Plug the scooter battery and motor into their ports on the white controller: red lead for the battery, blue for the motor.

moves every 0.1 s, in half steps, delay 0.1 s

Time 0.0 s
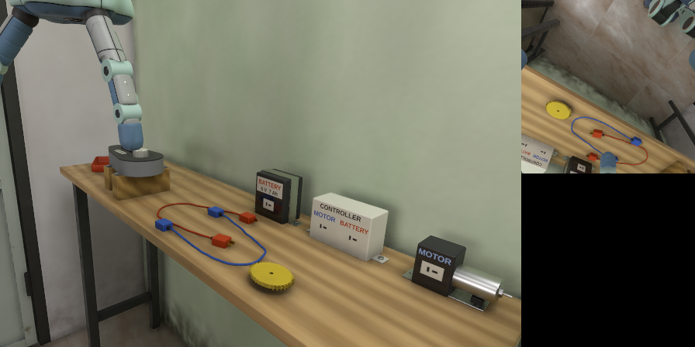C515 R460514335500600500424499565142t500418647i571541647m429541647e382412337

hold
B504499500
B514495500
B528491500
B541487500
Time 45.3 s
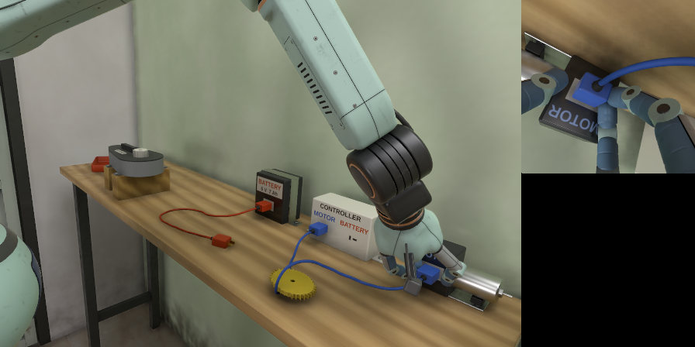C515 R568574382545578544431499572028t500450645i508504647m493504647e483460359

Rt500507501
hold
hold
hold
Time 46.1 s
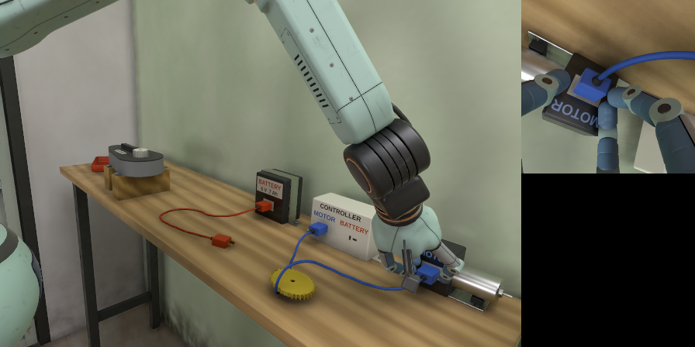C515 R567572380545578543431499573025t500455646i508504647m493504647e481457358

R444462499500526500500
R425476523500532500500
R416490542500534500500
R413500551500534500500
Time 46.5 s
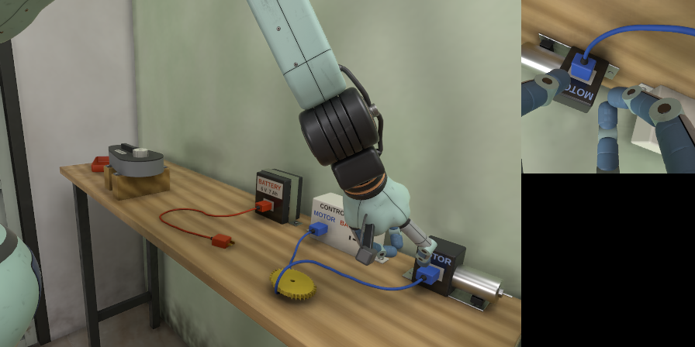C515 R555564379553578534446499584025t500455646i508504647m493504647e472443362

R413504553500534500500
R415504554500532500500
R415504554500532500500
R414502556500536500500
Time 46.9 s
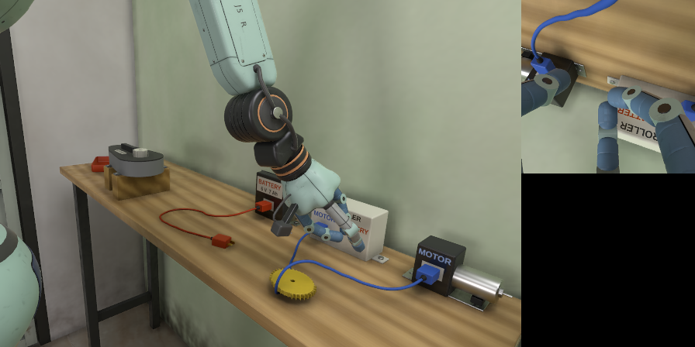C515 R535564390560578520469499595025t500455646i508504647m493504647e462435374

R414502556500536502500
R412504555500536502500
R413502553500536500500
R410504555500536500500
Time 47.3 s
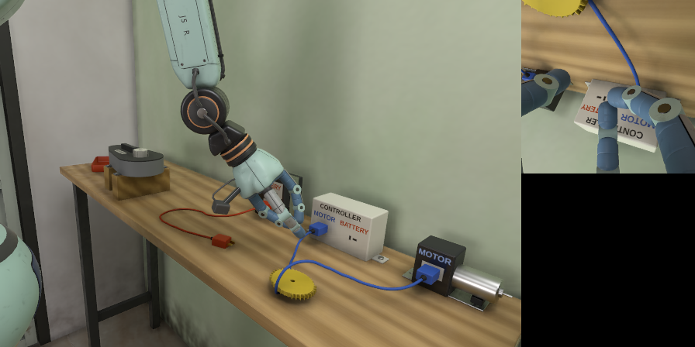C515 R516564402563578504495499600025t500455646i508504647m493504647e452432389

R412504555500536500500
R412504555500536500500
R415510554500536502500
R421518550500534502500
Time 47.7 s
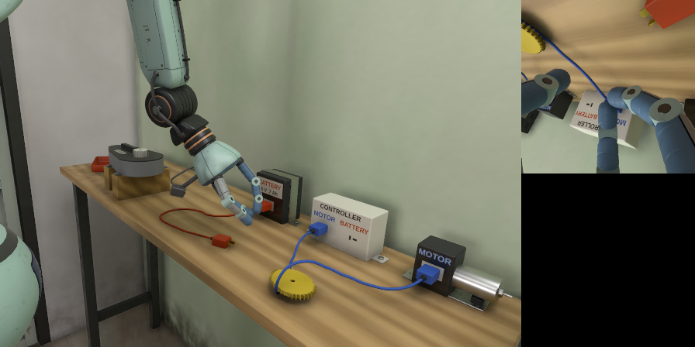C515 R496565414562577487521500598025t500455646i508504647m493504647e440433402

R439530539500530500500
R458540527500526500500
R476536517500518502500
R487526508502512502500
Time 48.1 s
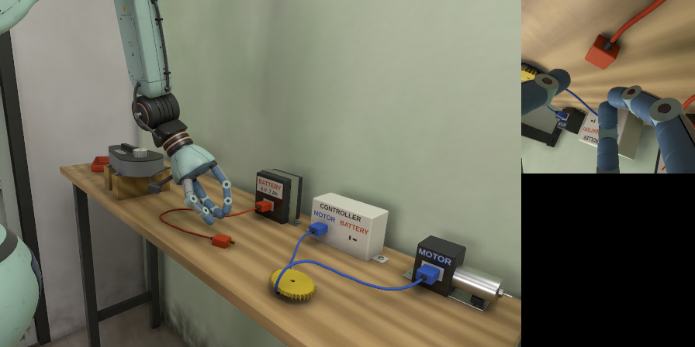C515 R482571423557577473543500591025t500455646i508504647m493504647e435439414

R494516503502506500500
hold
hold
hold
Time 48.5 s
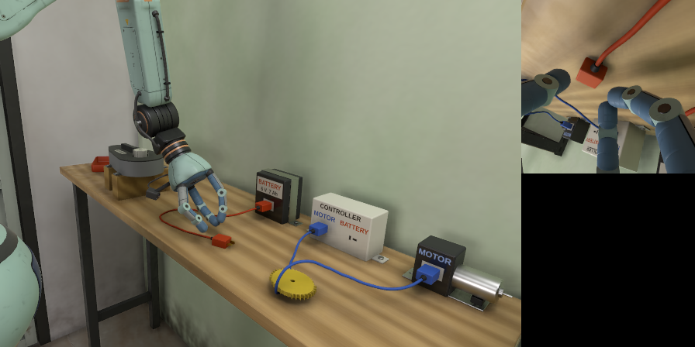C515 R480575424556578470547500588025t500455646i508504647m493504647e435443418

hold
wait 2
R511504493500496500500
R520510486500494500500
R520520486500494500500
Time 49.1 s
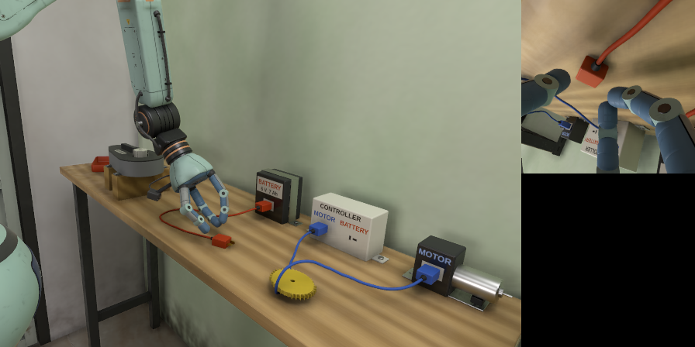C515 R481575423556578471546500589025t500455646i508504647m493504647e435443417

R518528488500494500500
R511526493500496500500
R502518498
R498510500
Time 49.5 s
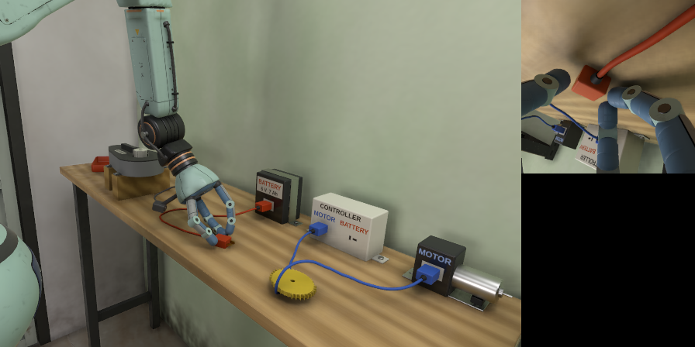C515 R484581421557578473543500590025t500455646i508504647m493504647e439446418

hold
Ri499500500
Ri499501500
Rt500505500i496498500m504498500
hold
Rt500505500
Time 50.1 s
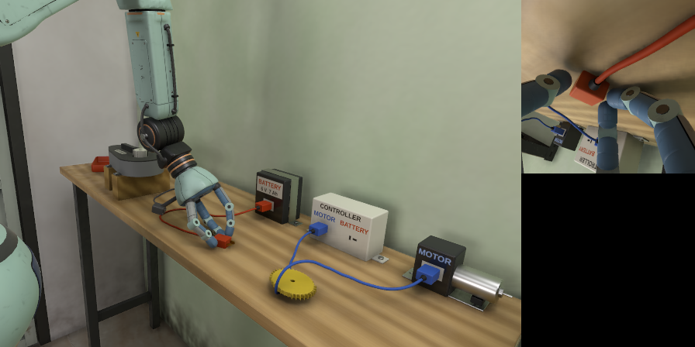C515 R484581421557578473543500590022t500458646i506503647m493503648e440447419

R502500500t500505500
Rt500505500
Rt500505500
Rt500504499i491496495m511495494
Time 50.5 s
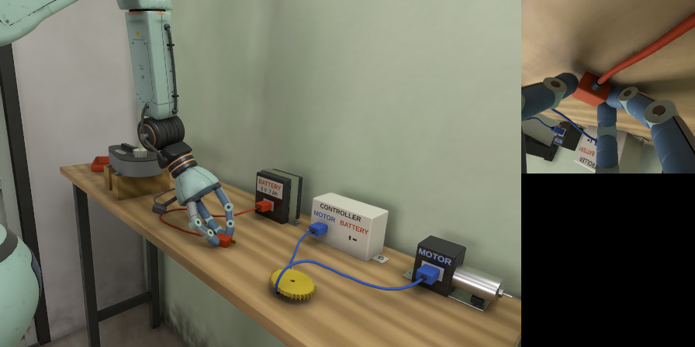C515 R484581421557578473543500590018t500463647i506502648m493503648e440447419

Rt500514496i480489486m522489485
R500498500t500521493i472485477m529484476
R500486500t500517494i476488482m525487481
R502470498500496500500t500517494i475488482
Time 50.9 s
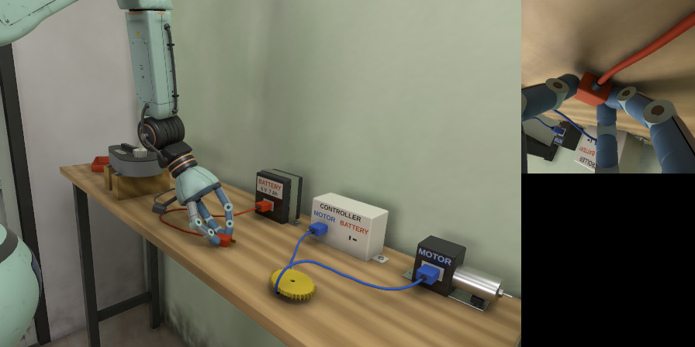C515 R484581421557578473543500590015t500464646i505501647m495501647e440447419

R507454495500486500500
R513446492500478500500
R524442487500472500500t500517495m525487481
R532444484498468500500
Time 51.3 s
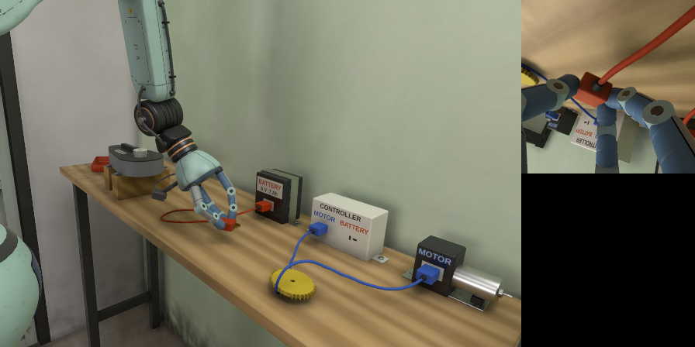C515 R487570420560578481531500595015t500465646i505501647m495501647e438439412

R544458484498466500500
R557472483500466500500
R565484480500466500500
R570492477500466498500
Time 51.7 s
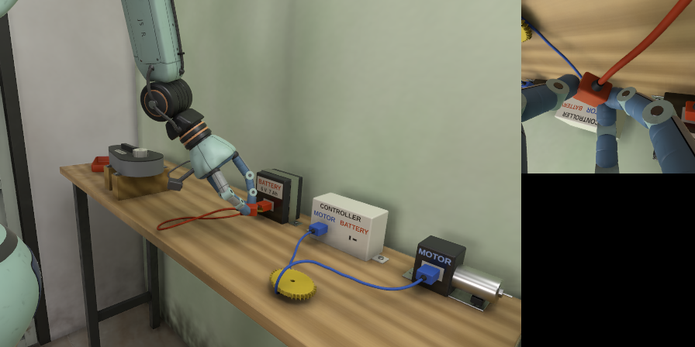C515 R498562417563578496506500600015t500465646i505501647m495501647e439430400

R572496477500466498500t500518494i474487480m527486480
R570498475500466500500t500521493i472485477m529485477
R569500468500464500500t500518494i474487480m527486479
R567502464500464500500
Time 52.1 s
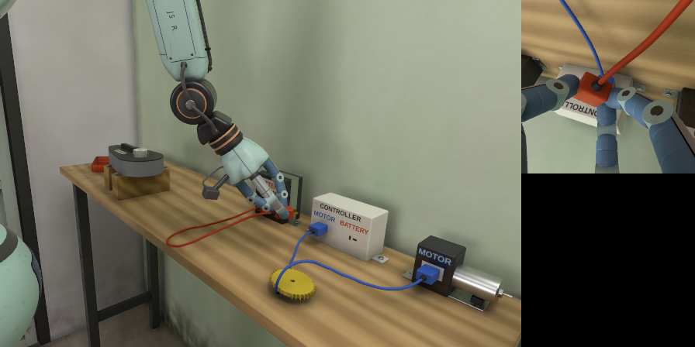C515 R514561412562578513480500598014t500465646i505501647m495501648e447430391

R563506462500464500500t500521493i472486477m529485476
R562508459500464498500t500517495i476488482m525487481
R555516463500464500500t500518494i474487480m526487479
R548526474500464500500t500517495i475488482m525487481
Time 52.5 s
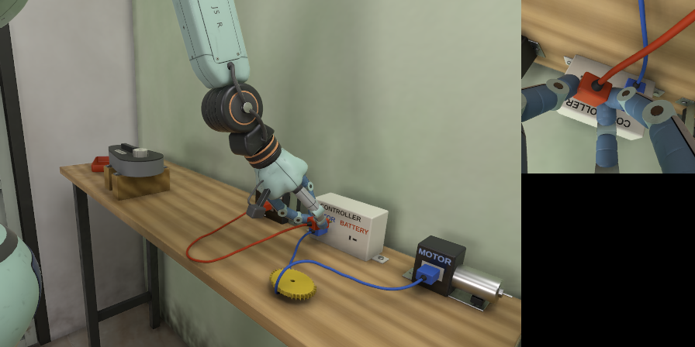C515 R528563403556578528455500589015t500465646i505501647m495501648e457433380

R536540486500466500500
R526548501500470500500
R523546511500476500500
R520538517500484500500t500519494i474487480m526487479
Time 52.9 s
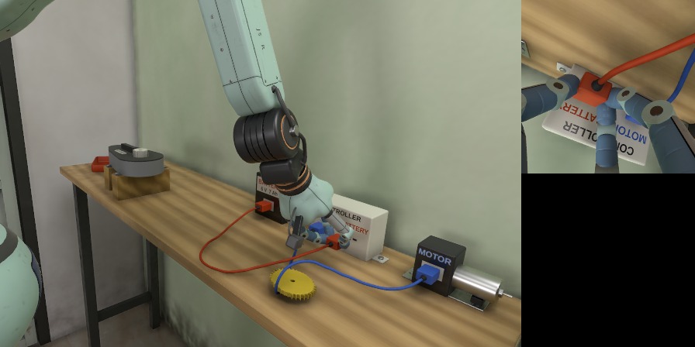C515 R535572401548578541435500576015t500464646i505501647m495501648e468442374

R514524514500492498500t500517495i475488482m525487481
R511510511
hold
hold
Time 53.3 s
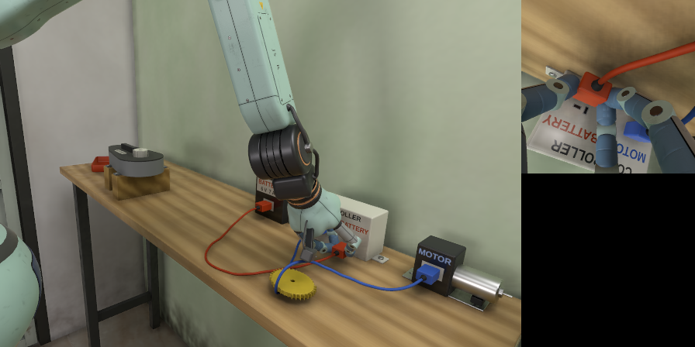C515 R538577404546578543431500572015t500464646i505501647m495501648e473448374

hold
hold
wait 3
R503494506500500502500
R504488513501502504500
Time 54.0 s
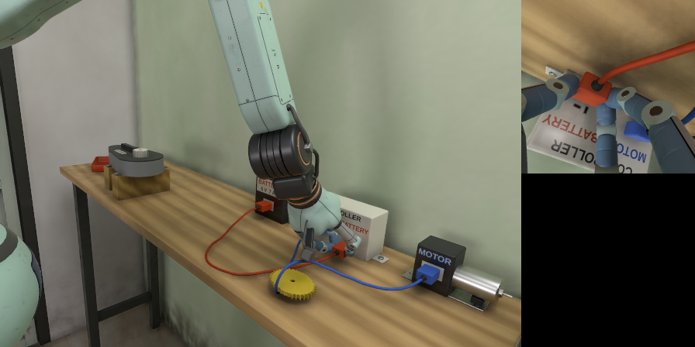C515 R538577404546578543431500573015t500464646i505501647m495501648e473448375

R503488510
R503492506500502502500
R503496504
R503500504
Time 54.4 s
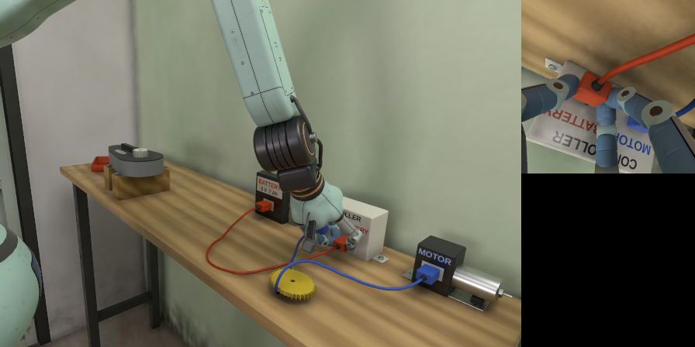C515 R539574407545578543432498574015t500464646i505501647m495501648e472447375

R505500505
R505500505
R505500505
R505500505
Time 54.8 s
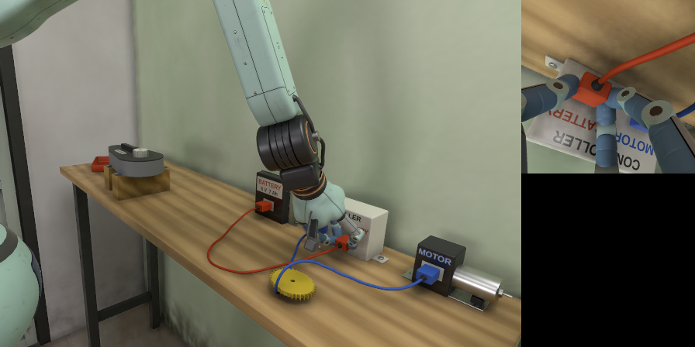C515 R540574407545578543432498574015t500464646i505501648m495501648e472447376

R505500507t500519494i474487480m527487480
R505500507t500521492i472486476m529485476
Rt500524491i469484473m531484473
Rt500525491i468484472m532483472
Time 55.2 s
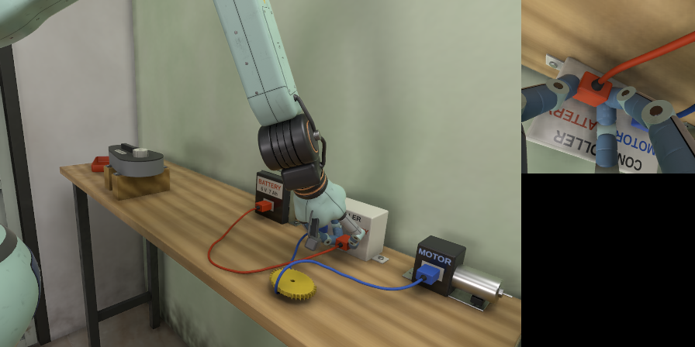C515 R541574408545579543433498574014t500465646i505501647m495501648e472448376

Rm532483471
Rt500524491
R505502505
R507502509
R511500511
R512500514
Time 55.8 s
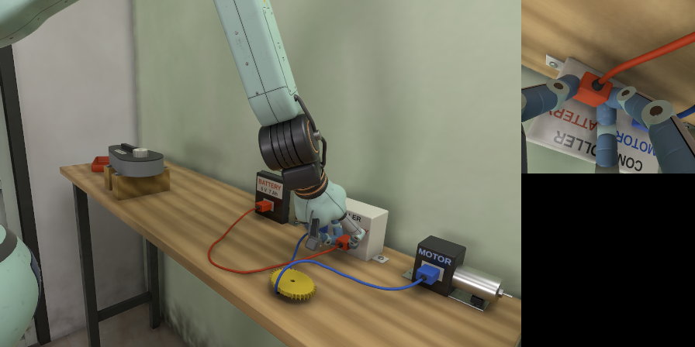C515 R541574408545579543433498574014t500465646i505501647m495501647e472448376

R514500514
R516500516
R518502518m531483472
R520502521
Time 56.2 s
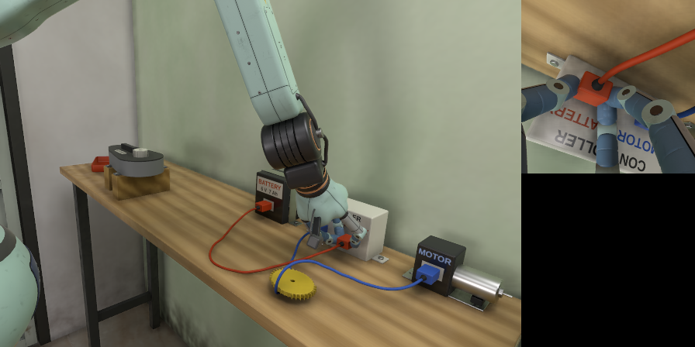C515 R542574409545579542433498574014t500465646i506500647m496501647e472448377

R521502523
R522502521
R524502521
R524502521
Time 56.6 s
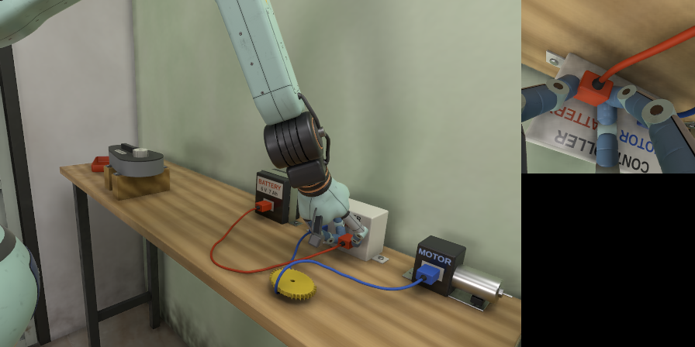C515 R543574410545579542434498575014t500465646i507500648m497501647e472449378

hold
hold
R512502514
R505502505
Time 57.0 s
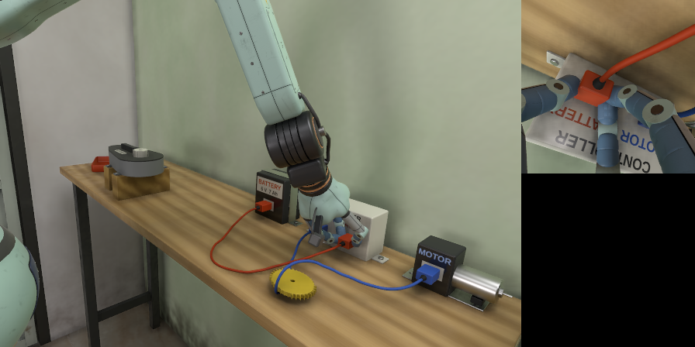C515 R543574410545579541434498575014t500465645i507500648m497501647e472449378

R500502500
R496502498
R496502498
hold
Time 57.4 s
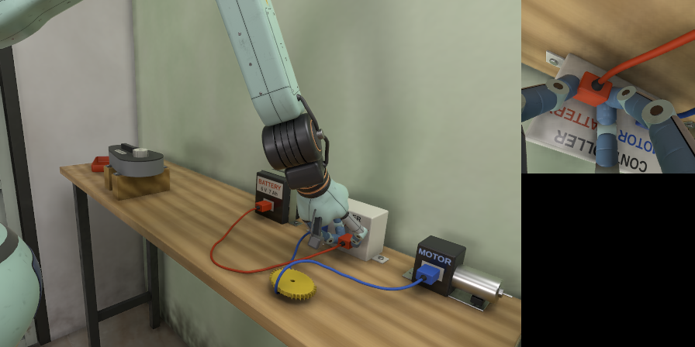C515 R542574409545578543433498574014t500465646i505501647m496501647e472448377

Rt500522493i470485475m529485475
Rt500524491i468484472m532483471
Rt500503499i483493488m517492488
Rt500485499i502503499m497504499
Rt500483499
Rt500482499m499503499
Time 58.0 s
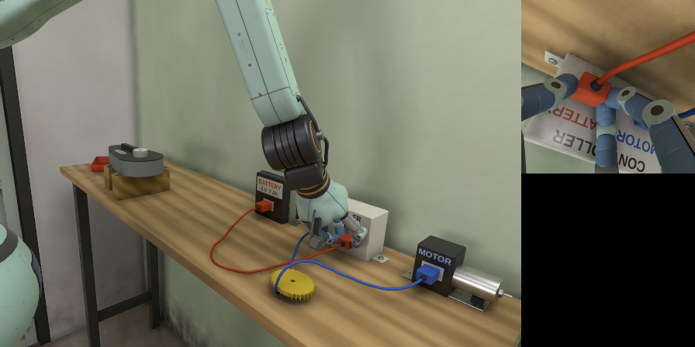C515 R542574409545578543432498573018t500461645i506501647m494501647e472448377

Rt500498501
Rt500506501
Rt500509501
Rt500505501
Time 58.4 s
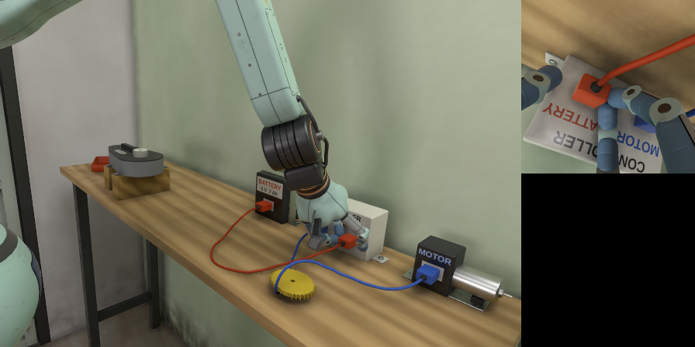C515 R542575409545578543432498573029t500450646i508503647m493504647e472448377

hold
hold
R491486495t500512500i512508501m488507501
R481472488t500504500i526516500m473516500
